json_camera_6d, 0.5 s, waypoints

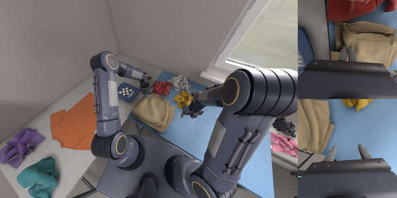R 271 122 694, 0 56 83, 100 1 0, 69. L -7 -19 877, 15 62 77, 85 32 -43, 7. Base. Camera 1556, 0 -56 -83
{"right": {"position": [0.271, 0.122, 0.694], "rotation": [0.012, -0.831, 0.555, 1.000, 0.011, -0.004], "gripper": 0.069}, "left": {"position": [-0.007, -0.019, 0.877], "rotation": [0.510, -0.716, 0.477, 0.846, 0.318, -0.428], "gripper": 0.007}, "base": [0.000, 0.000, 0.000]}

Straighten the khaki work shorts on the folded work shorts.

{"right": {"position": [0.271, 0.122, 0.694], "rotation": [0.012, -0.831, 0.556, 1.000, 0.011, -0.005], "gripper": 0.069}, "left": {"position": [-0.020, -0.023, 0.880], "rotation": [0.511, -0.716, 0.477, 0.846, 0.320, -0.426], "gripper": 0.006}, "base": [0.000, 0.000, 0.000]}
